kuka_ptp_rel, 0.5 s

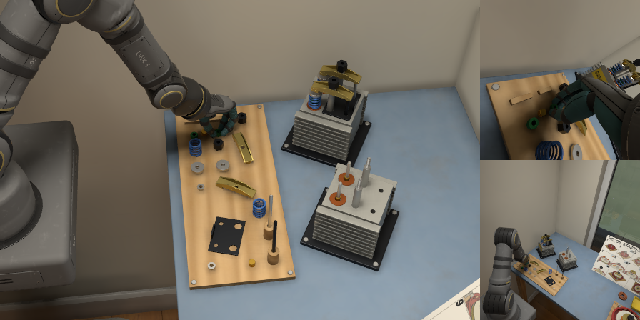R joints -32 38 1 121 17 -17 -10, 430 236 13, 0 0 -100, 91 42 0, 7, tips 13 30 104, 20 50 105, 6 48 105. Torso joints 580. Base. Camera 355 -720 1071, 8 64 -77, 99 -12 0

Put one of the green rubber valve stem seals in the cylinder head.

PTP_REL {A1 1.64, A2 -4.95, A3 -0.43, A4 0.90, A5 -1.10, A6 4.18, A7 -0.61}
GRIP(0.0)
